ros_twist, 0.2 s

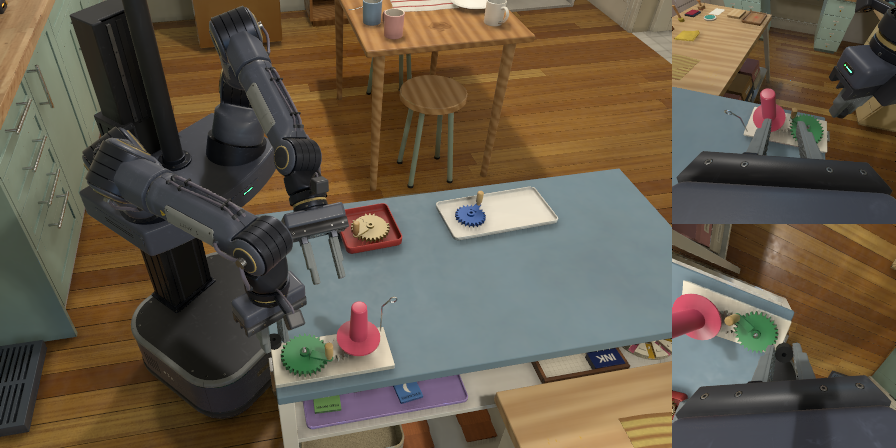R 631 -333 971, 0 0 -100, -26 -97 0, 25. L 636 -191 1014, 66 -45 -61, -56 -83 1, 35. Base. Camera 1086 -740 1786, -46 58 -68, 79 61 -1

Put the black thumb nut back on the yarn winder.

right_twist: {linear: {x: 0.057, y: 0.163, z: -0.073}, angular: {x: 0.00, y: 0.00, z: 0.37}}
right_gripper: {position: 0.000}
left_twist: {linear: {x: -0.035, y: 0.201, z: 0.049}, angular: {x: 0.03, y: 0.01, z: 0.10}}
left_gripper: {position: 0.035}
cmd_vel: {linear: {x: 0.000, y: 0.000}, angular: {z: 0.00}}
